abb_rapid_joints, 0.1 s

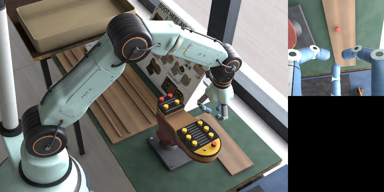R joints 11 31 83 2 58 30, 539 -105 949, 0 0 -100, 75 -66 0, 26, tips 0 -21 132, 18 10 132, -18 10 133. Torso joints 249. Base. Camera -129 -738 1947, 35 60 -72, 86 -50 1
MoveAbsJ [10.7,31.0,82.7,1.7,57.6,29.7], vmax, fine, tool0;
g_MoveTo 25.9;
Set_thumb [0.0,-21.2,132.3];
Set_index [18.2,9.9,132.5];
Set_middle [-18.3,10.2,132.6];
Set_torso [249.0];
Set_base [0.0,0.0,0.0];

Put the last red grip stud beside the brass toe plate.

MoveAbsJ [9.2,36.0,83.7,1.9,51.2,30.9], vmax, fine, tool0;
g_MoveTo 25.8;
Set_thumb [0.0,-21.3,132.3];
Set_index [18.3,10.1,132.6];
Set_middle [-17.6,10.4,132.6];
Set_base [-0.1,0.0,0.0];
